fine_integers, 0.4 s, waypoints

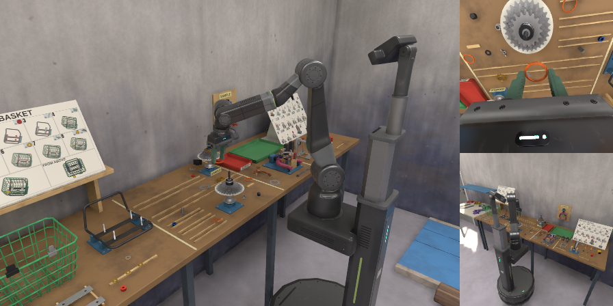R 453 255 230, 15 1 -99, 2 100 1, 41. Base. Camera -481 1251 812, 61 -70 -38, -76 -65 -1
45292,25503,22996,356,29865,135,4091,0,0,0

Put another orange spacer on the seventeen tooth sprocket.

40228,24085,20654,-19,29922,52,3094,1,46,-1
